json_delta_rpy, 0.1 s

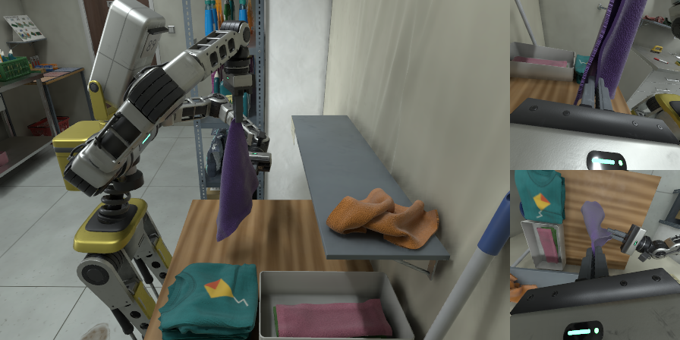R 392 -51 1277, 1 0 -100, -35 94 -1, 3. L 412 9 1058, -17 -97 -18, -98 17 0, 4. Base. Camera 462 -931 1559, -3 89 -45, 100 3 -1

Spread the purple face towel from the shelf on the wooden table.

{"right": {"grip": 0.05}, "left": {"grip": 0.06}}
